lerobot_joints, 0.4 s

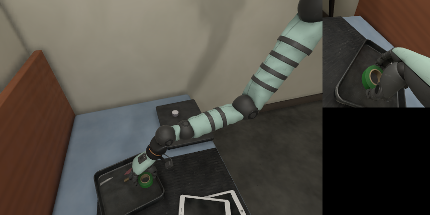R joints -42 22 70 -1 -56 0, 444 427 95, -1 0 -100, 73 68 -1, 55, tips 15 11 124, 24 80 125, 5 80 125, -12 43 55, -28 40 51. Torso joints 16. Base. Camera 150 743 828, 37 -67 -65, -90 -42 -9
{"j1.pos": -42.0, "j2.pos": 22.3, "j3.pos": 70.3, "j4.pos": -1.3, "j5.pos": -56.1, "j6.pos": 0.3, "grip.pos": 57, "thumb_x.pos": 14.9, "thumb_y.pos": 10.5, "thumb_z.pos": 124.3, "index_x.pos": 23.5, "index_y.pos": 80.4, "index_z.pos": 125.3, "middle_x.pos": 5.0, "middle_y.pos": 80.3, "middle_z.pos": 125.4, "ring_x.pos": -11.8, "ring_y.pos": 42.8, "ring_z.pos": 55.4, "little_x.pos": -27.7, "little_y.pos": 39.9, "little_z.pos": 51.1, "t1.pos": 15.5, "forward.pos": 0.0, "left.pos": 0.0, "turn_left.pos": 0.0}

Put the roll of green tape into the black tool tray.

{"j1.pos": -42.5, "j2.pos": 27.6, "j3.pos": 56.4, "j4.pos": -3.8, "j5.pos": -47.0, "j6.pos": -0.7, "grip.pos": 42, "thumb_x.pos": 15.9, "thumb_y.pos": 25.8, "thumb_z.pos": 122.7, "index_x.pos": 22.7, "index_y.pos": 72.9, "index_z.pos": 125.3, "middle_x.pos": 5.0, "middle_y.pos": 72.5, "middle_z.pos": 123.9, "ring_x.pos": -11.7, "ring_y.pos": 42.9, "ring_z.pos": 55.3, "little_x.pos": -27.5, "little_y.pos": 40.0, "little_z.pos": 51.0, "t1.pos": 15.5, "forward.pos": -0.1, "left.pos": 0.1, "turn_left.pos": 0.0}
